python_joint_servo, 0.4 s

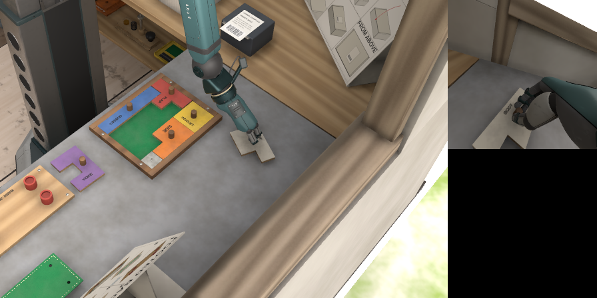R joints -9 80 87 -27 31, 639 125 35, 7 32 -94, 97 -26 -2, 9, tips 15 34 124, 24 58 126, 6 59 125. Torso joints 878. Base. Camera 1254 -688 1311, -39 45 -80, 69 72 7
arm.servo_j([-0.162, 1.390, 1.524, -0.476, 0.538])
arm.gripper.move(0.009)
arm.move_thumb(0.015, 0.034, 0.124)
arm.move_index(0.024, 0.058, 0.126)
arm.move_middle(0.006, 0.059, 0.125)
torso.move(0.878)
base.move(0.000, 0.000, 0.000)

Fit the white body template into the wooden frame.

arm.servo_j([-0.151, 1.461, 1.557, -0.718, 0.873])
arm.gripper.move(0.000)
arm.move_thumb(0.014, 0.038, 0.123)
arm.move_index(0.023, 0.056, 0.125)
arm.move_middle(0.006, 0.058, 0.125)
